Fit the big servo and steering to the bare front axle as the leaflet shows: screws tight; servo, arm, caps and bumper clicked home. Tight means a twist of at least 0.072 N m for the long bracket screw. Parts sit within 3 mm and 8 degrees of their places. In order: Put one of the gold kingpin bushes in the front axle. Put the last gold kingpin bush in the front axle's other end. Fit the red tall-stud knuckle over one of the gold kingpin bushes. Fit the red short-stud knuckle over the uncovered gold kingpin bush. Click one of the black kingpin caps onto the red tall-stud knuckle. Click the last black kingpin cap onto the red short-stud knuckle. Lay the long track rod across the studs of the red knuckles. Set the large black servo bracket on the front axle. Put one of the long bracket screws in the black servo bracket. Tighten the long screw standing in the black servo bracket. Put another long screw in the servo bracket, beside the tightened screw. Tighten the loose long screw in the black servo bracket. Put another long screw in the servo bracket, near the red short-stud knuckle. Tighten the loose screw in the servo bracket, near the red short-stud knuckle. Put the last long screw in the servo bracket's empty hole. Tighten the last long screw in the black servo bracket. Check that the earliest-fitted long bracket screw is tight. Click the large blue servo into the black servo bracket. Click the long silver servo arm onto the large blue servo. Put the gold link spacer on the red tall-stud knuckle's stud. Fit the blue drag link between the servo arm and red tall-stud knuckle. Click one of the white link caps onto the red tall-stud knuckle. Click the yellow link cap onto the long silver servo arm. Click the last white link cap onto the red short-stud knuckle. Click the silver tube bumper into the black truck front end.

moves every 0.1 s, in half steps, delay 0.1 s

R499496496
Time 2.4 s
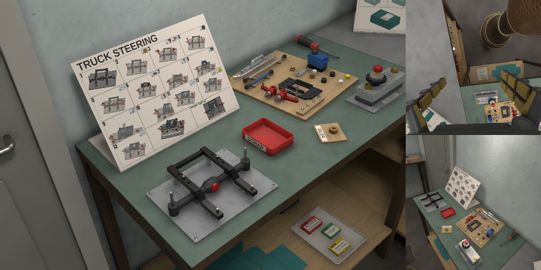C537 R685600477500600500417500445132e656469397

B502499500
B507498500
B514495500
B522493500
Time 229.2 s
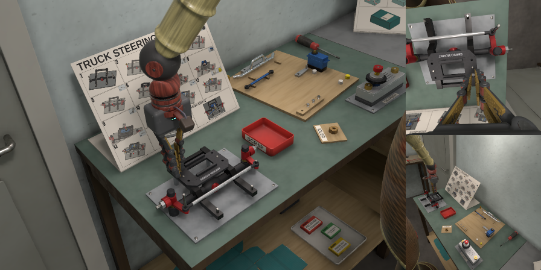C537 R470665439500600500418500443007e539517424

R502496499501508502500
R502496499501510502500
R504496499500516500500
R504496501500520500500
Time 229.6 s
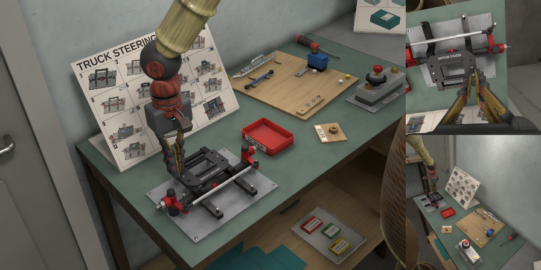C537 R470665439500600500414500448007e539517424

R504496501500522500500
R504496501500522500500
R504496499500516500500
hold
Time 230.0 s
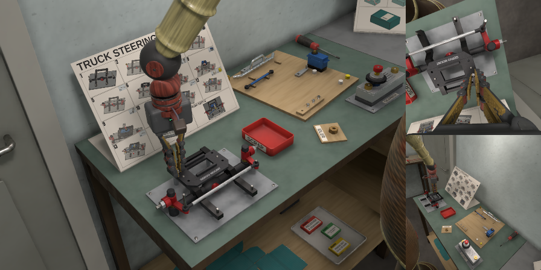C537 R471665439500600500407500462007e539517424

hold
R502496499500500500510
R502496499500500500506
hold
hold
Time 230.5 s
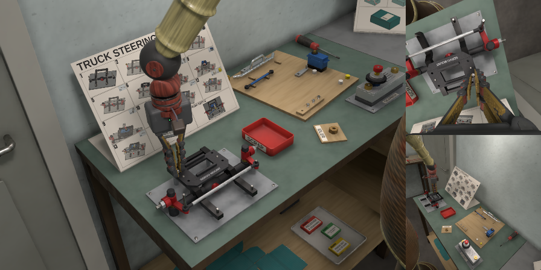C537 R471665439500600500407500463007e539517424

hold
hold
R504496499
hold
hold
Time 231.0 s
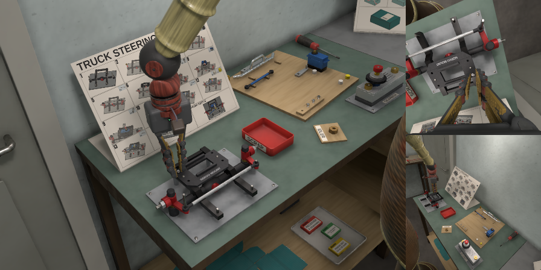C537 R471665439500600500407500463013e539517424

hold
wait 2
R502496499501466502500
R501496497501432502500
R501496496500416500500
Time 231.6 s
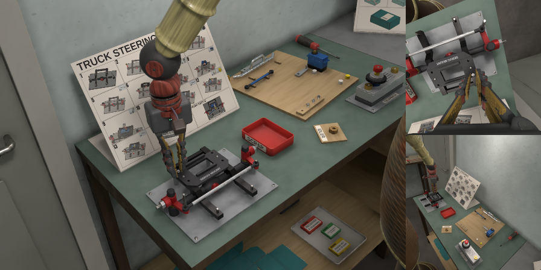C537 R470665439500600500411500455013e539517424

R499498496500422500487
R499498498500450500500
hold
hold
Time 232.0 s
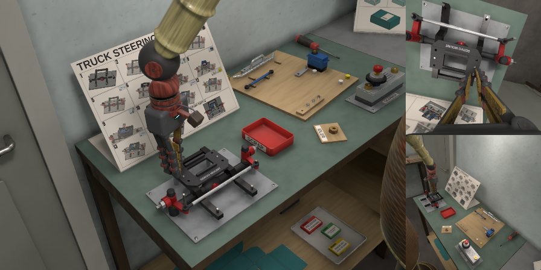C537 R470665439500600500445500416012e539517424

hold
hold
hold
R504496499
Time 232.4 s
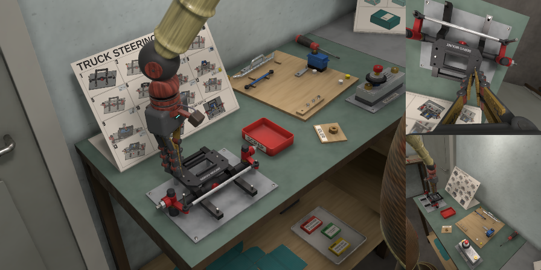C537 R470665439500600500445500416008e539517424

hold
hold
R504496499500508500500
R504496499500514500500
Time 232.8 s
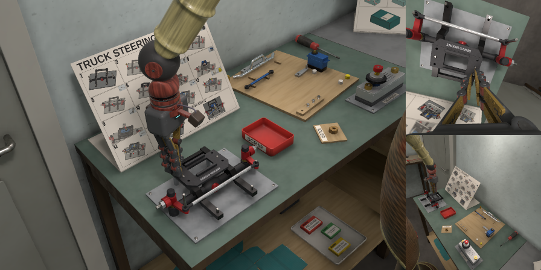C537 R470665439500600500445500417007e539517424

R504496499500518500500
R504496499500520500500
R504496499500516500500
R504496499498510501500
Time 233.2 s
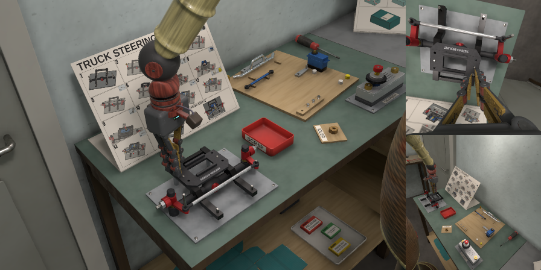C537 R470665439500600500436500424007e539517424

R504496499498506501500
R504496499500506500500
R504496499500508500500
R504496499500508500500
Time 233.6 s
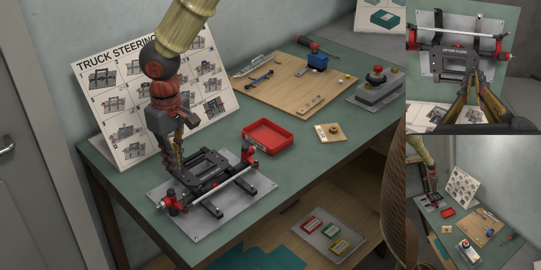C537 R470665439500600500431500427007e539517424

R504496499500512500500
R504496499500498500500
hold
hold
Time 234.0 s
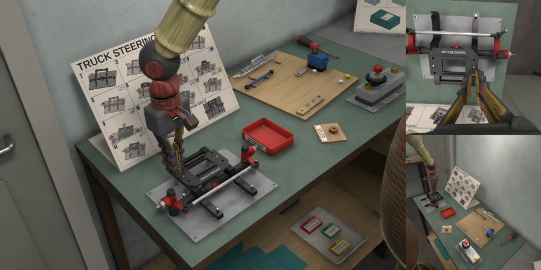C537 R470665439500600500429500430007e539517424

hold
hold
R503496501500508500500
R503498501500516500500
R503498501501520502500
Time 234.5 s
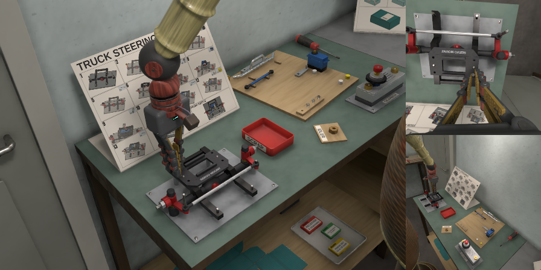C537 R470665439500600500427500431007e539517424

R504498501501520502500
R504498501500522500500
R504498501500524500500
R504498501500524500500
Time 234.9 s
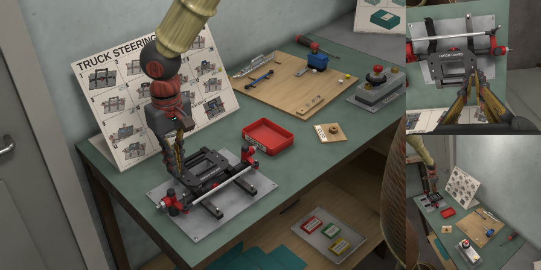C537 R470665439500600500418500443007e539517424

R504498501500524500500
R504498501500526500500
R504498501500524500500
R504498501500516500500
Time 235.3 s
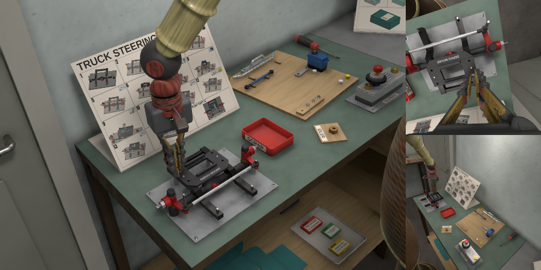C537 R471665439500600500409500459007e539517424

hold
hold
hold
R503496501502502499500
R503496501502504499500
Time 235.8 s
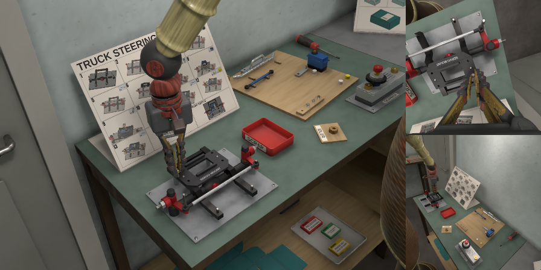C537 R471666439500600499407500463007e539517424

R503496501501504502500
R503496501501504502500
hold
R503496501500502500500
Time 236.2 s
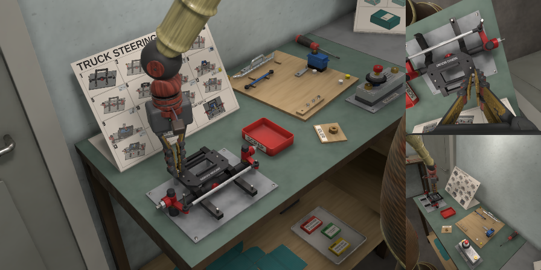C537 R471666439500600500406500466007e539517424

R503496501500504500500
hold
hold
hold
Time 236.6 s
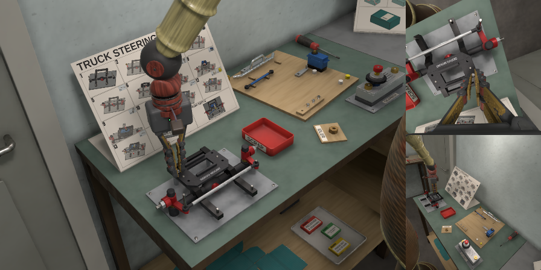C537 R471666439500600500405500468007e539517424

R502496499500500500510
R502494499500500500505
hold
R502494499501492502500
R502494499501462502500
R501496497500430500500
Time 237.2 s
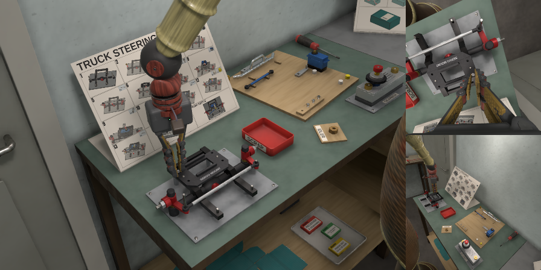C537 R471665439500600500407499463012e539517424

R501498496500414500500
R499498496500416500488
R501496497500446500500
hold
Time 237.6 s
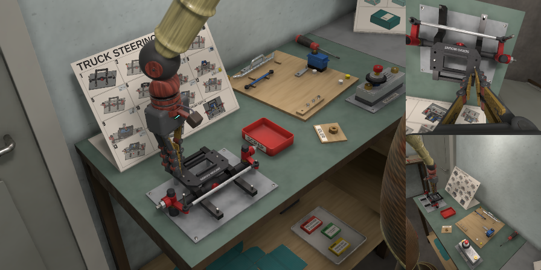C537 R470665439500600500442500418009e539517424

R504496499
R504496499501500502500
hold
R504496499500500500500
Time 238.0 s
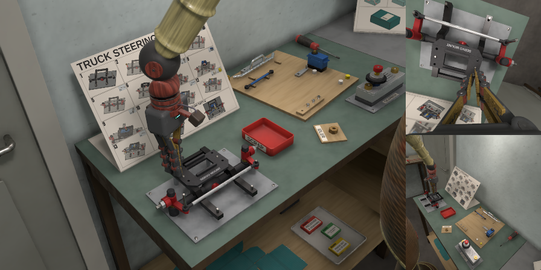C537 R470665439499600500445500416007e539517424

hold
hold
hold
R504496501500534500500
R505496503500568500500
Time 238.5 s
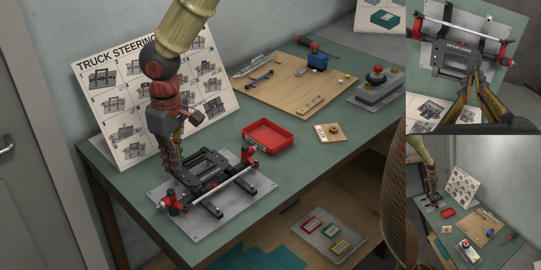C537 R470665439500600500445500416007e539517424

R507496502500582500500
R507496502500578500500
R505496503500550500500
R503496501500520500500
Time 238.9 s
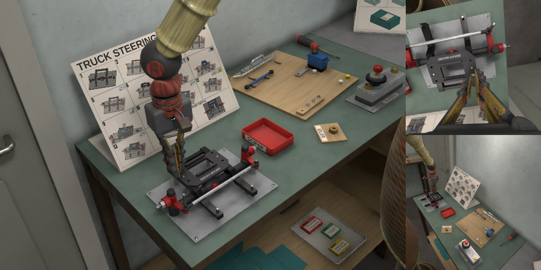C537 R471665439500600500411500455007e539517424

hold
hold
R503496501502500499510
R503496501502500499506
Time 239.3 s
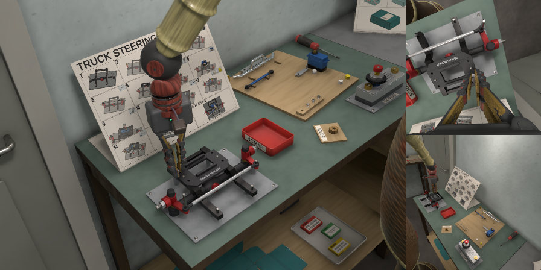C537 R471665439500600500407500463007e539517424

hold
hold
hold
R504496499
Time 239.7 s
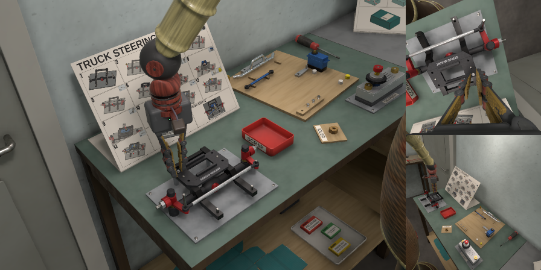C537 R471665439500600500407500463017e539517424

hold
hold
hold
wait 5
R504484499
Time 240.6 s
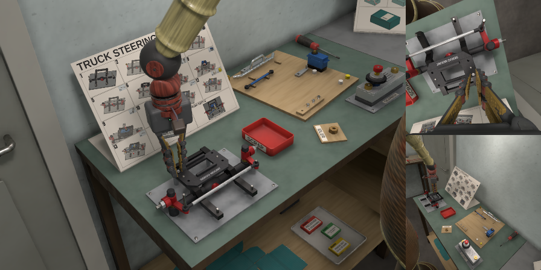C537 R471665439500600500407500463013e539517424

R504468501
R510444505
R521428512500500500508
R541428529
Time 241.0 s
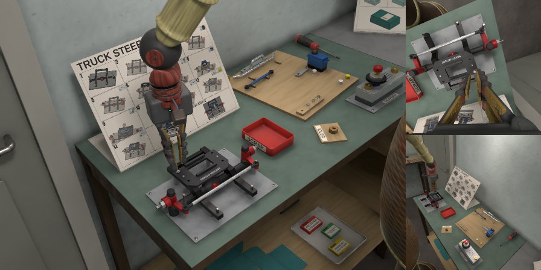C537 R472658440500600500407500463013e541513424

R563440547500502500500
R579462559500504500500
R584478566
R588492567499504498500
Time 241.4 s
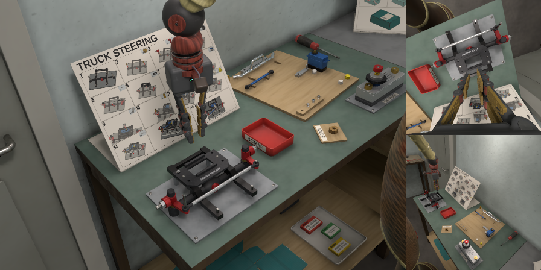C537 R485647450499600500407499464022e552501427

R586496567499504498500
R588498567499504498500
R590498566
R588496567502502499500
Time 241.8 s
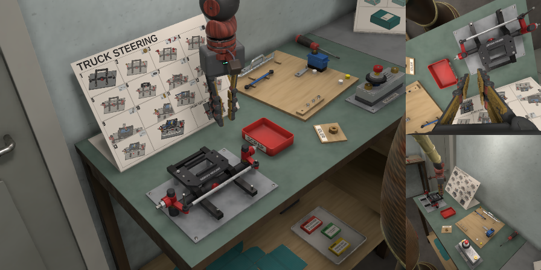C537 R503647465499600499406499467021e561496435

R590496566502504499500
R588496567
R588496567501504497500
R588498567501504497500
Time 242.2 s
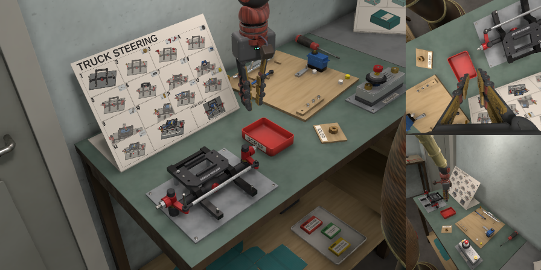C537 R522647479499600500405499469021e571492443

R589498568
R589498568502502499500
R589498568502504499500
R588500567
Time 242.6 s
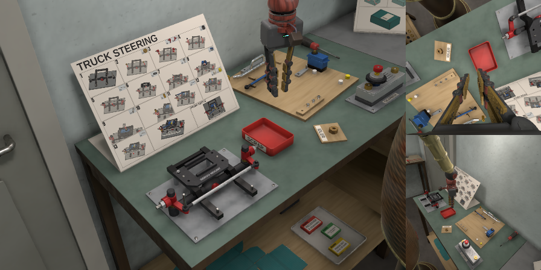C537 R540647493499600500404499471021e581491450

R586504565501504497500
R581514563
R572524557
R555534541502502499500
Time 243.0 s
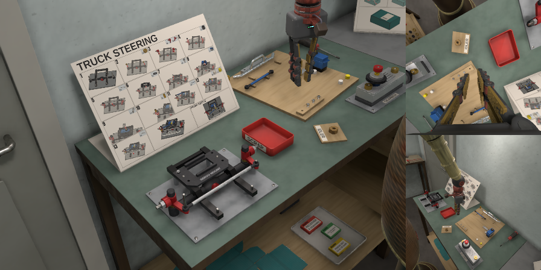C537 R557650507499600500404499474021e589492459

R536538527
R518534511
R507524502
R502514499
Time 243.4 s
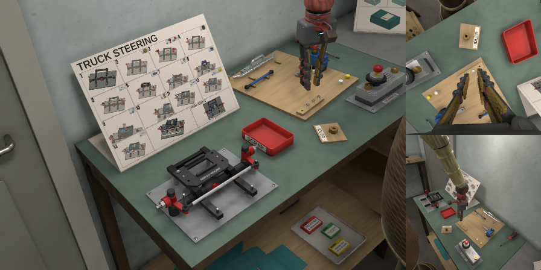C537 R564657512500600500403500474021e591497466

R500506500500500500500
R502502499
R502500499
hold
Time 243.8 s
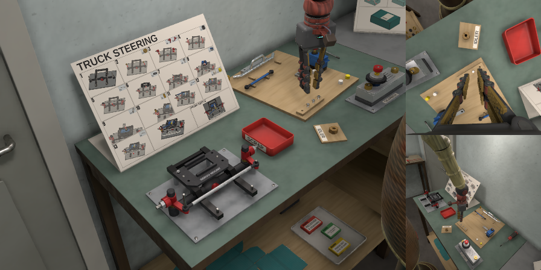C537 R564659512500600500403500474021e591499467

R502498499
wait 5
R503506497
R503518497
R503534497
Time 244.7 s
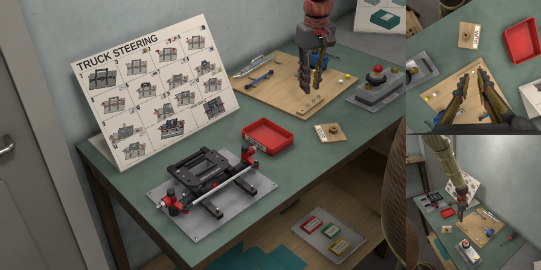C537 R564660512500600500403500474021e590499467

R502546499
R503546497
R504536499
R504522499
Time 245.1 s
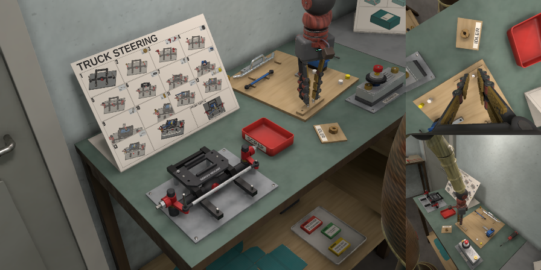C537 R564669511500600499403500474021e588506472

R503514497
R502508499
R502504499
R502502499
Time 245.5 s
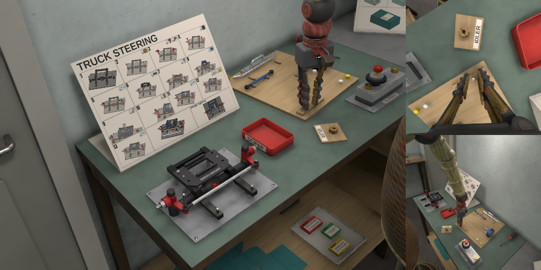C537 R564674511500600500403500474021e587509473

hold
hold
R502496499500500500486
hold
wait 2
